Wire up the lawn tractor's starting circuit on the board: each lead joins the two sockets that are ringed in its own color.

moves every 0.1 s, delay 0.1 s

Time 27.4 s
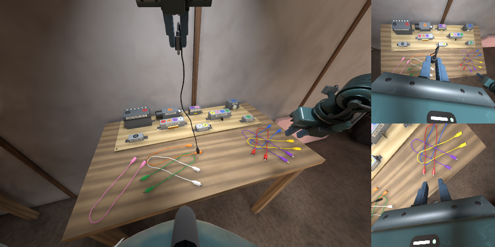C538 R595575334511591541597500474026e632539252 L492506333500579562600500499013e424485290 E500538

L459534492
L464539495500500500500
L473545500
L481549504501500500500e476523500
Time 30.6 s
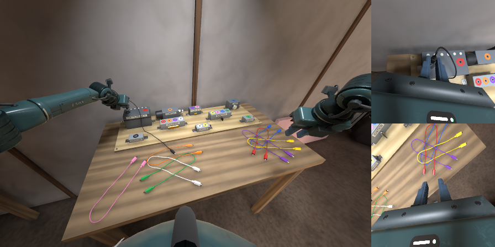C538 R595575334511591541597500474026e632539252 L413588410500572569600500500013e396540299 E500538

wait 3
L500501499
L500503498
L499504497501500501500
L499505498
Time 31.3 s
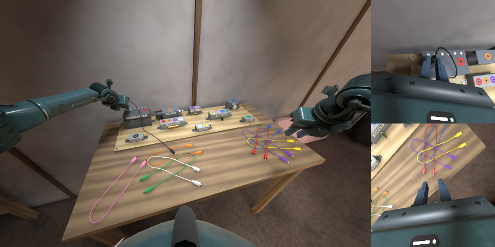C538 R595575334511591541597500474026e632539252 L413589409501572569600500500013e395540299 E500538

L500505499
L499505499
L499505499
L499504499
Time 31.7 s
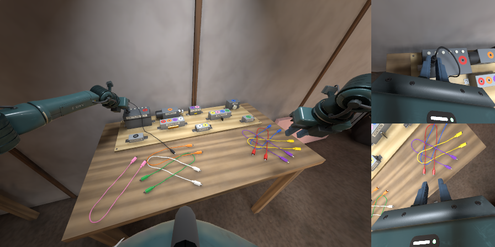C538 R595575334511591541597500474026e632539252 L413591409500572570600501499013e395541298 E500538

L500505500
L500506500
L501506500
L500508499
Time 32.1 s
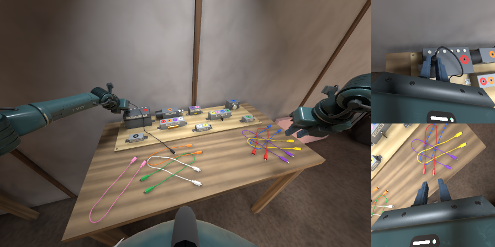C538 R595575334511591541597500474026e632539252 L413592409500571570600501500013e395542299 E500538

L500510499
L500511499
L500513498
L500515498
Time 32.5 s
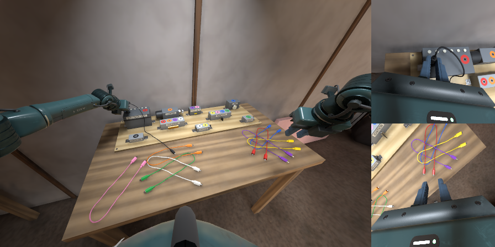C538 R595575334511591541597500474026e632539252 L413593409500570571600500500013e394542299 E500538

L500514498
L500516498
L500518498
L500520497
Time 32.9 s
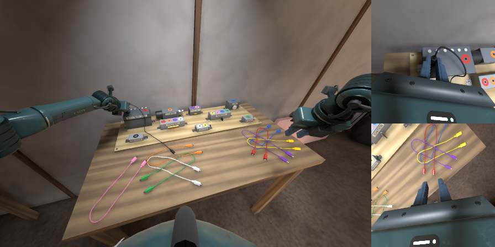C537 R595575334511591541597500474026e632539253 L413594409500569572600500500013e394543299 E500538

L500523497496500500500
L500525497
L500528497
L500530496
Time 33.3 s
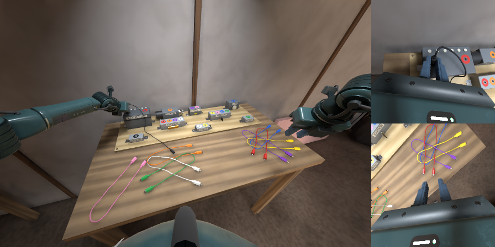C537 R595575335511591541597500474026e632539253 L412594410500568573600500500013e394544299 E500538

L499503502499500500500
hold
hold
hold
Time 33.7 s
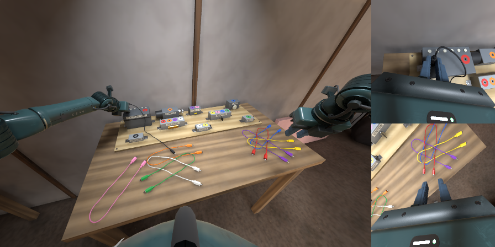C538 R595575334511591541597500474026e632539252 L413594409500568573600499500013e393543297 E500538

hold
hold
L499501502
L499498502
hold
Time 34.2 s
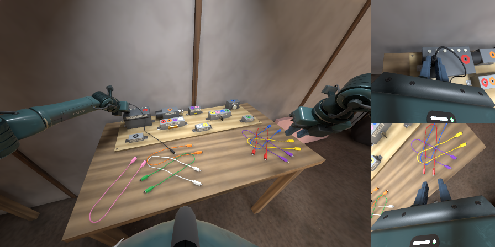C538 R595574334511591541597500474026e632539252 L413594409500569573600500500013e394543298 E500538

hold
hold
L500500500500500500500
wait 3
L500500500500500500510
L500500500500500500508
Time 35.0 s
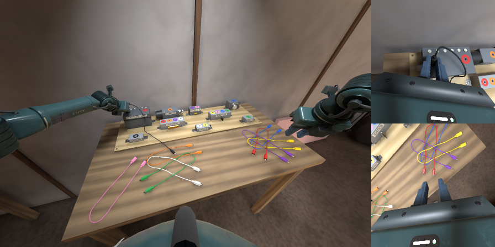C538 R595575334511591541597500474026e632539252 L413594409500569572600499500013e394543298 E500538

hold
hold
L500496497
L499486491499499500500
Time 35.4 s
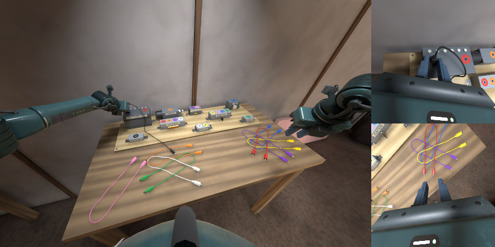C538 R595575334511591541597500474026e632539252 L413594409500569572600499500021e394543298 E500538

L500478483495498500500
L503475475488496500500
L509478469483495499505
L518486467481494499500
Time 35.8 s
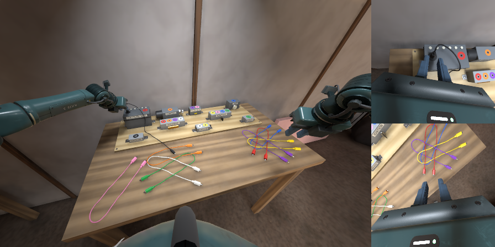C538 R595575334511591541597500474026e632539252 L413588403499573569600500502021e390538295 E500538

L526494467481494498500
L531499468481494498500
L532500468481495498500
L533501468481495497500
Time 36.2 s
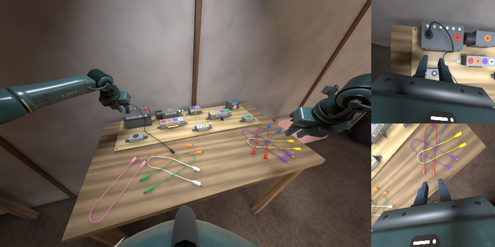C538 R595575334511591541597500474026e632539252 L422582388495590544599499512026e392532296 E500538

L533501468481494497500
L533501468481494496500
L531500470483495496500
L526500475485496497500
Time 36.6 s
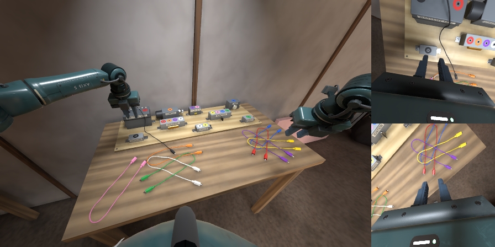C538 R595575334511591541597500474026e632539252 L436583374497598518598499520026e399529301 E500538

L519500482489497498500
L509501491
hold
L499500500
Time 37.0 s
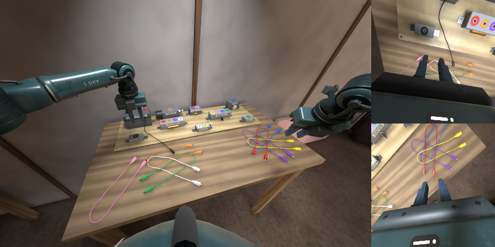C538 R595575334511591541597500474026e632539252 L445582366499600502597500524026e402529303 E500538

hold
B501499501
B506495506
B514488513
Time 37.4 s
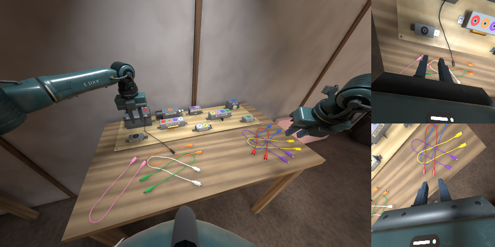C538 R595574334511591541597500474026e632539252 L444582366500600502597500524026e402529303 E500538

B523481521
B530475528
L501501501 B536471534
B539469537
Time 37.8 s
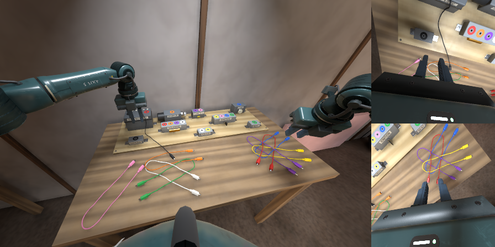C538 R595574334511591541597500474026e631539249 L444582366500600503597500524026e402529302 E500538

B541468538
B540468538
B538469535
B533473531
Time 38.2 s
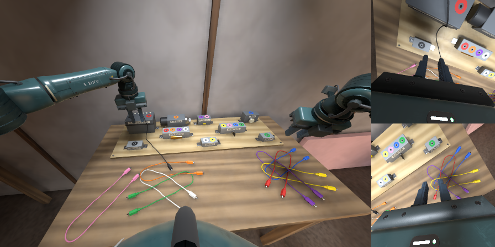C538 R595575334511591541597500474026e631539248 L444583366500600502597500524026e402529302 E500538

B527478526
B519484519
B511491511
hold
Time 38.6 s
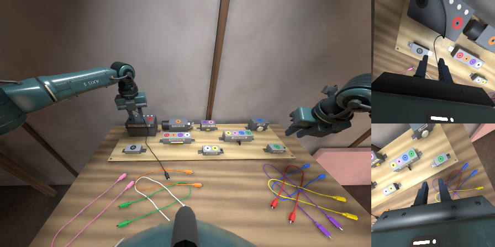C538 R595575334511591540597500474026e632539251 L444583366500600502597500524026e402529302 E500538

hold
hold
hold
hold
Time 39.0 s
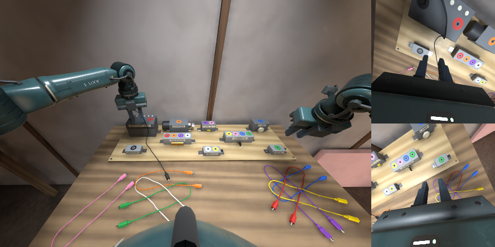C538 R595574334511591541597500474026e632539252 L445583366500600502597500524026e403529303 E500538

L506505492496499499500
L514511482491497498500
L521517474487496496500
L525520469485495495500
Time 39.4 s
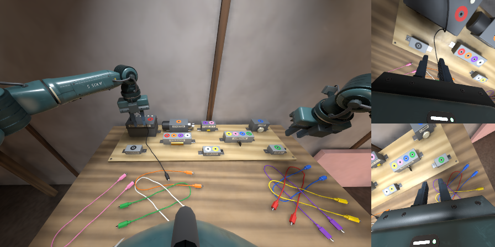C538 R595575334511591541597500474026e632539252 L448586361502600494596500527026e403531304 E500538

L527522467483495495500
L527521467483495495500
L528521467483495494500
L527520467484495493500
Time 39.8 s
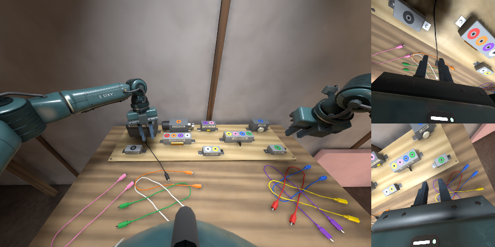C538 R595575334511591541597500474026e632539252 L459595348510595471594500534026e406537306 E500538

L527520467484494493500
L527520468484494493500
L527521469484495493500
L524523471484495493500e506521500
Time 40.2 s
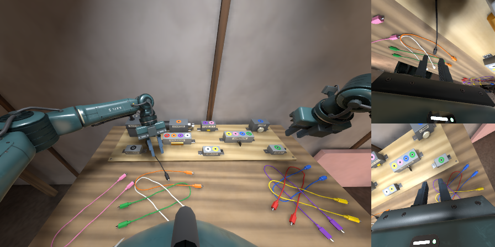C538 R595575334511591541597500474026e632539252 L471603334522584451591500541026e408546306 E500538

L517523478487496493500
L510522486490496494500
L506518491494498497500
L503514494497499499500
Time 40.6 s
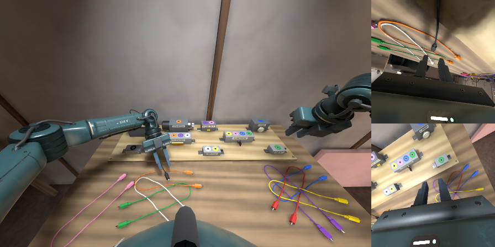C538 R595574334511591541597500474026e632539252 L477611326532573439589500546026e410555306 E500538

L502508497
L500505499
L500502500
hold
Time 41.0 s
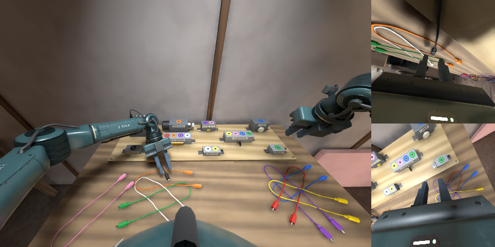C538 R595574334511591541597500474026e632539252 L478616324533571437588500547026e411558306 E500538

hold
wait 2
L501503497
L502505494
L502508493
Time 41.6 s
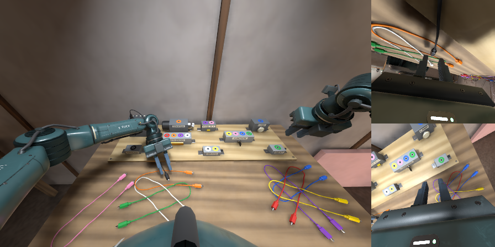C538 R595574334511591541597500474026e632539252 L479616324533571437588500547026e411558305 E500538

L501509495
L500510497
L500509499
L500507500
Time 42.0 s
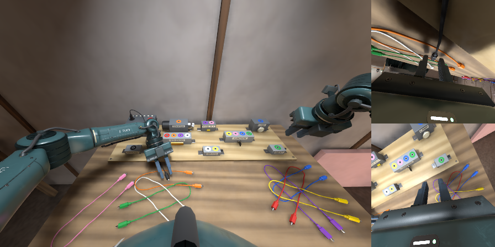C538 R595574334511591541597500474026e632539252 L479620322533571437588500547026e411560305 E500538

L500505500
hold
hold
L500501500500500500474
hold
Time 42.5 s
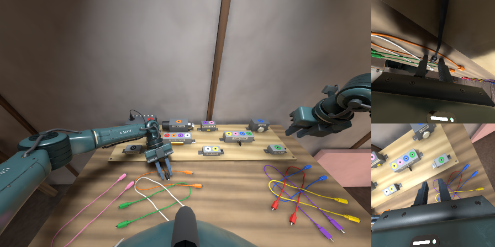C538 R595574334511591541597500474026e632539252 L479622322533571437588500547026e411561305 E500538

hold
hold
hold
hold
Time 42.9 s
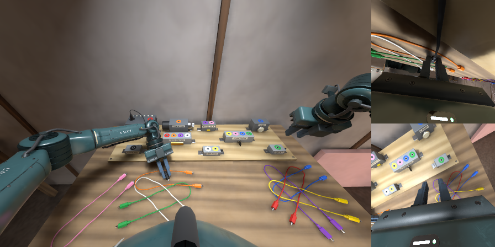C538 R595574334511591541597500474026e632539252 L479622322533571437588500547013e411561305 E500538

L498491501502501501500
L495481503505503502500
L492475505509505504500
L490477506513507506500
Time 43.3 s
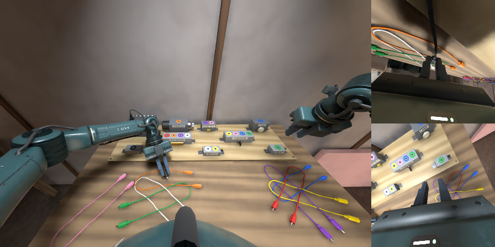C538 R595574334511591541597500474026e632539252 L478617322530574440590499544013e410558305 E500538

L488479509515508507500
L484481511516509507500
L480485512516509506500
L479488513517508505500
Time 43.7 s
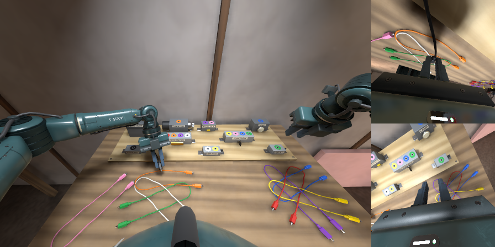C538 R595574334511591541597500474026e632539252 L472608326516589456594500533013e406548305 E500538

L478491515517508505500
L477492516517508505500
L476493516517509505500e484485490
L477492516517509504500e484484489
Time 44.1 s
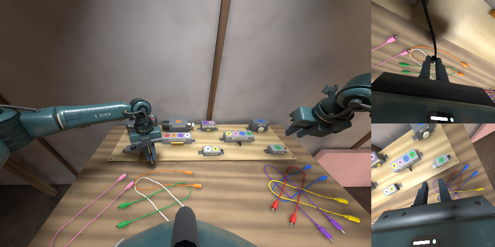C538 R595574334511591541597500474026e632539252 L462604333505598479598500522013e400541302 E500538

L477492516517508503500e481489486
L477492516517508502500
L478491516517508502500
L478490516518508501500
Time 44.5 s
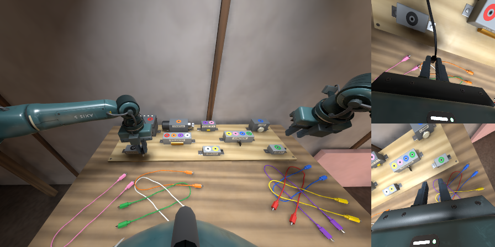C538 R595574334511591541597500474026e632539252 L453601339500600501599500511013e392537296 E500538

L479490516518508501500
L478491515518509500500
L479490515517509500500
L479491516517508499500
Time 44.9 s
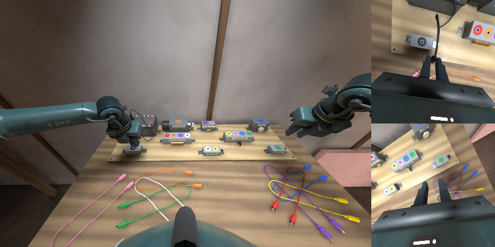C538 R595574334511591541597500474026e632539252 L443597346501595530600500496013e383536288 E500538

L480494516518508499500
L481500515518508498500
L486509511517508497500
L492517507517508497500
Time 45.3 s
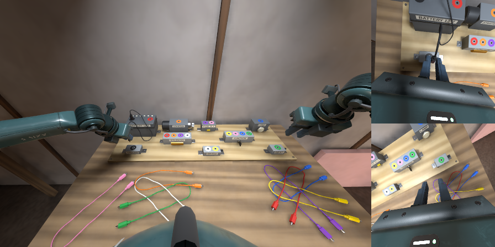C538 R595574334511591541597500474026e632539252 L436595352507586550599500486013e375538277 E500538

L498519504515507497500
L501516502511506497500
L501513501507504498500
L500512500504502499500
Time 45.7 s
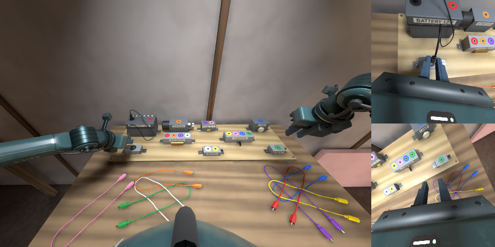C538 R595574334511591541597500474026e632539252 L434603355517572567597500475013e371543269 E500538

L500509500
L500505500
L500502500
hold
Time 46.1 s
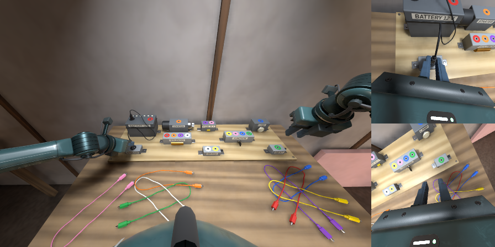C538 R595574334511591541597500474026e632539252 L434606355518570568597500474013e371545268 E500538

hold
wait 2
L501501501499500500500
L501503502498500500500
L500505502498500500500
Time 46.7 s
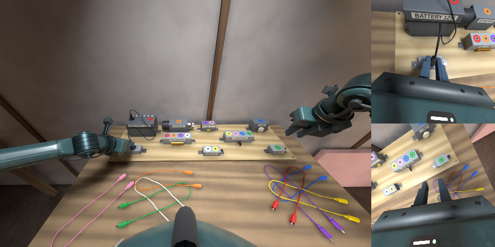C538 R595574334511591541597500474026e632539252 L434606355518571568597500474013e371545269 E500538

L500506501
L500505500
L500504500
L500504500
